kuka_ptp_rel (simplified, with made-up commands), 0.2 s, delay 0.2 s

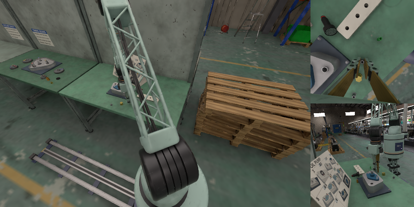R joints 46 55 106 -1 19 -81, 556 -541 28, 0 0 -100, -58 81 0, 14. Torso joints 228. Base. Camera 11 135 859, 27 -64 -72, -92 -38 0

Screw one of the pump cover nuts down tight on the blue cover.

PTP_REL {A1 0.00, A2 -0.31, A3 0.08, A4 0.02, A5 0.22, A6 -0.02}
GRIP(0.1)
